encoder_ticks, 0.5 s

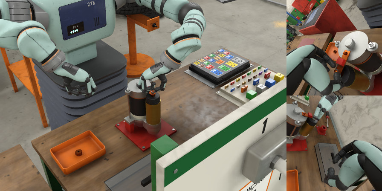R joints 117 90 -107 123 112 -47 26, 446 -219 252, 0 0 -100, 76 65 0, 6, tips 14 26 91, 15 52 91, 5 37 62. L joints 80 30 -54 71 140 -103 -32, 488 -4 186, 0 0 -100, 49 87 0, 6, tips 14 -26 90, 15 -53 92, 5 -36 61. Torso joints 279. Base. Camera 1133 -520 795, -64 48 -60, 62 79 -3
3378,3071,828,3449,3322,1517,2348,6,14,26,91,15,52,91,5,37,62,2962,2385,1436,2860,3643,880,1687,6,14,-26,90,15,-53,92,5,-36,61,279,0,0,2048

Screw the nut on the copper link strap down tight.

3378,3072,828,3448,3324,1517,2346,6,14,26,91,15,52,92,5,37,61,2940,2527,1370,3168,3202,1219,2327,6,15,-27,90,15,-51,92,5,-36,62,279,0,0,2048
